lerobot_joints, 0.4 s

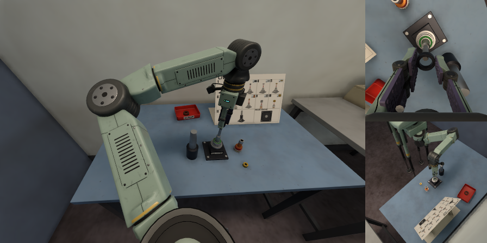R joints -43 112 69 108 62 102 -136, 625 -123 1001, 0 0 -100, -90 44 0, 28. Torso joints 592. Base. Camera 240 7 1329, 75 7 -66, 9 -100 0
{"j1.pos": -42.9, "j2.pos": 112.0, "j3.pos": 68.8, "j4.pos": 108.1, "j5.pos": 61.8, "j6.pos": 101.6, "j7.pos": -135.9, "grip.pos": 23, "t1.pos": 592.1, "forward.pos": 0.0, "left.pos": 0.0, "turn_left.pos": 0.0}

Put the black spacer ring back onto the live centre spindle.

{"j1.pos": -43.4, "j2.pos": 108.1, "j3.pos": 72.9, "j4.pos": 112.9, "j5.pos": 66.4, "j6.pos": 97.8, "j7.pos": -137.5, "grip.pos": 1, "t1.pos": 592.3, "forward.pos": -0.1, "left.pos": -0.2, "turn_left.pos": 0.0}
